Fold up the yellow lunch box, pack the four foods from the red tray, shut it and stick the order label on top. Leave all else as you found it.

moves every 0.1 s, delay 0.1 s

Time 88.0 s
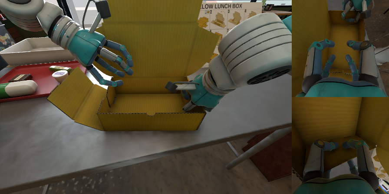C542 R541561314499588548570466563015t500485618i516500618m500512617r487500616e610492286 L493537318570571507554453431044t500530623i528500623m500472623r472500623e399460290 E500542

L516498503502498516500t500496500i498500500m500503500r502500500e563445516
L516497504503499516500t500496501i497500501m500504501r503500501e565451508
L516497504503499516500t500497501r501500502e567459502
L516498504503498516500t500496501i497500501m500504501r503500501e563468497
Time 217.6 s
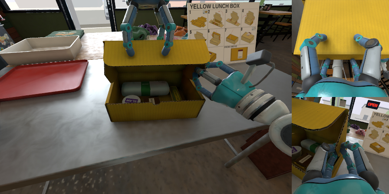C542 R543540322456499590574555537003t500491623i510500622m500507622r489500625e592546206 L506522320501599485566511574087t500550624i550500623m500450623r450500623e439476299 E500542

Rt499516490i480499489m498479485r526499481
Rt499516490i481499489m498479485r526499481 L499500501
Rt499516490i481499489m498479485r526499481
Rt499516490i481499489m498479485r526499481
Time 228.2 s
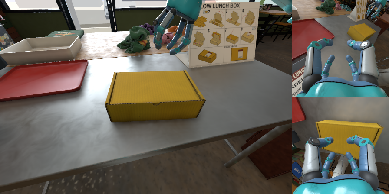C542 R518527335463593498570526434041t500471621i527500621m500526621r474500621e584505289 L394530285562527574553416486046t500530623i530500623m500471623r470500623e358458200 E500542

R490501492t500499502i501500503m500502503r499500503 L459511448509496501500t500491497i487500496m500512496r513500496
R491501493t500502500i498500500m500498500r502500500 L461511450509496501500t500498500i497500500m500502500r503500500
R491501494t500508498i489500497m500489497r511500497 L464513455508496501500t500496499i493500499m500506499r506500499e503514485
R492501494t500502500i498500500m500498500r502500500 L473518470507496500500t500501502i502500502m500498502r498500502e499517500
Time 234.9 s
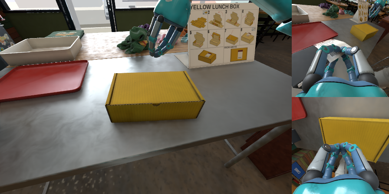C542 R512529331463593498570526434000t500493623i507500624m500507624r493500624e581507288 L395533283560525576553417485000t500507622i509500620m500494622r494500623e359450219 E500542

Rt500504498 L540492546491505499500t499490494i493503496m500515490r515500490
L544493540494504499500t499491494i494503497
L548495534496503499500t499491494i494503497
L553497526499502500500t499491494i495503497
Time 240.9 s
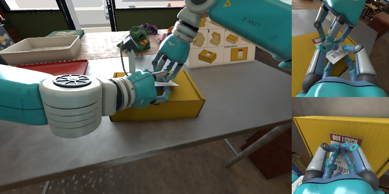C542 R516549329463593498570527434001t500492621i507500621m500507621r492500623e586517281 L517544314566531568551415489017t500515623i515500623m500484623r484500622e410512280 E500542

Rt500502499m500499500 L498498488r493500502
L498498485r494500502
L498497484r495500502
L498497484
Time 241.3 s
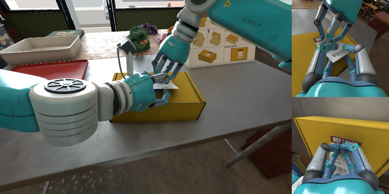C542 R516549329463593498570527434001t500492621i506500621m500507620r492500623e586517281 L516544310567531568551415489019t500516623i516500623m500483623r480500624e409513278 E500542

Rm500499500r504500498 L496498487t500501500i501500500r500500501
Rm500500499 L495499488r503500499
Rm500501500 L492498488t500502500i503500500m500498500r503500499
L490498487i502500500
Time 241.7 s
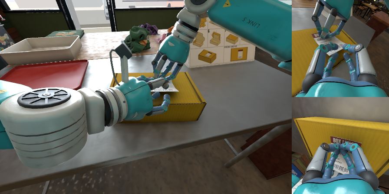C542 R516550329463593498570527434002t500492621i506500620m500507620r492500623e586517281 L513543304567531567551415489021t500517623i517500623m500483623r481500624e406514276 E500542

L489498486t500503501i503500500m500497500r499500500
Rt500502499 L488498486r499500500
Rm500500501 L488498487t500502500
L493498492
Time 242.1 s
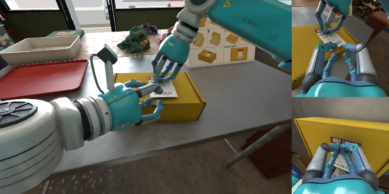C542 R516550329463593498570527434002t500492622i506500620m500507620r492500623e586517281 L508543298567531567551415489026t500520624i519500623m500480623r480500624e401515273 E500542

Rt500501499 L498498497
L500499500
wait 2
Rr505500498
hold
L500500500
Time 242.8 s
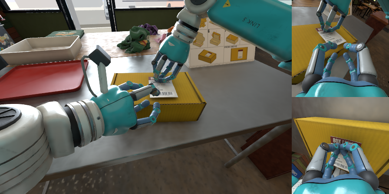C542 R516550329463593498570527434002t500492621i506500620m500507620r493500623e586517281 L508543297567531567551415489027t500520623i520500623m500480623r480500624e401515273 E500542

hold
hold
hold
Rm500499500
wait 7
Ri499500500
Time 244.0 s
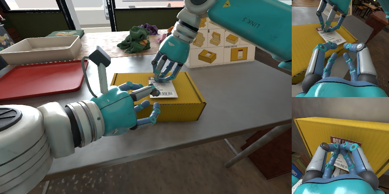C542 R516550329463593498570527434002t500492621i506500620m500507620r493500623e586517281 L508543297567531567551415489027t500520623i520500623m500480623r480500624e401515273 E500542

hold
hold
hold
hold
hold
hold
Rt500501499
Rr505500498
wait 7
R502503499499501500500 L498498500i501500500m500499500r499500500
R503495494499502500500 L489494500t500502500i503500500m500497500r497500500
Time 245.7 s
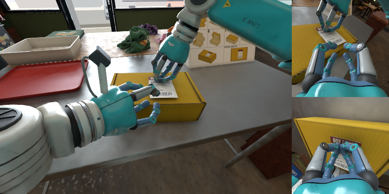C542 R516550329462593498570527434003t500491621i506500620m500507620r493500623e586517281 L507543297567531567551415489027t500520623i520500623m500480623r480500624e400515273 E500542

R504487488500503500500 L478489500t500504500i504500500m500496500r496500500
R504489481 L470486499t500505500i505500500m500496500r495500500
R504499478t500502499 L466485500m500497500
R503508486t500495501i504500502m500506502r500500501 L462485502t500504500i505500500m500495500r495500500
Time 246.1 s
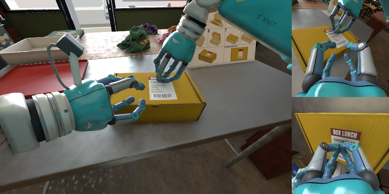C542 R518548321462593499568527432004t500491621i507500622m500508621r493500623e590519278 L493537298567531567551415489036t500525623i525500623m500476623r475500623e388507269 E500542

R501511496 L459485504t500503500
R500507499r501500500 L456485504t500505500i505500500m500494500r495500500
R500502498i503500502 L456485504m500496500
R500495492i502500502m500503502r502500500 L456485505t500505500i506500500m500495500r494500500
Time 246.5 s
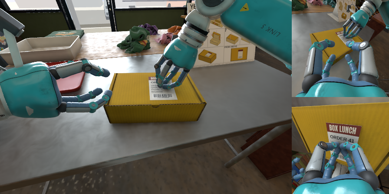C542 R518549321462593499568527432011t500486622i508500622m500511621r493500624e591520276 L474531300567531568551415489046t500530623i529500623m500470623r471500624e372492259 E500542

R500488485t500496500i505500501m500507502r500500499e501504497 L460486504
R500490479t500501499i497500497m500498498r507500496e502507493 L475490502
R501500478t500506497i489500493m500490494r513500492
R501509486t500511495i485500491m500485492r515500490 L500499500
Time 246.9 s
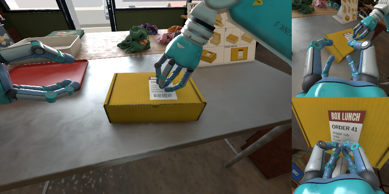C542 R518547313462593499568527432012t500487621i508500621m500512621r498500621e592523274 L465528301567531568551414489052t500533623i533500623m500468624r467500624e364482251 E500542

R500511496i488500493
R500507499t500503499i493500496m500494497r508500495
Rt500497502i501500500m500502501r499500500
R500501499
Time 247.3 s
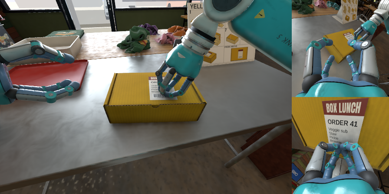C542 R518550312462593499568527432006t500490621i507500620m500509620r497500621e593524272 L465528301567531568551414489052t500533623i533500623m500467624r467500624e364482251 E500542

hold
Rt500501499i499500499m500500501r504500497
Rt500506497i493500496m500494497r510500494
Rt500508495i490500494m500491495r513500491
Rt500507496m500492495
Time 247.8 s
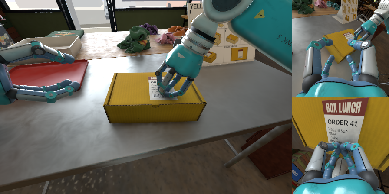C542 R518550312462593499568527432005t500490620i506500619m500509619r497500621e593524272 L465528301567531568551414489052t500533623i533500623m500467624r467500624e364482251 E500542

Rt500499500i499500500m500501500r503500498
Rt500497502i502500502m500504502r501500500
Rr501500500
Rt500499501i501500501r502500499
Rt500505498i495500498m500496499r508500495
Rt500508495i490500494m500491495r513500491
hold
Rt500502499i496500498m500498499r507500496
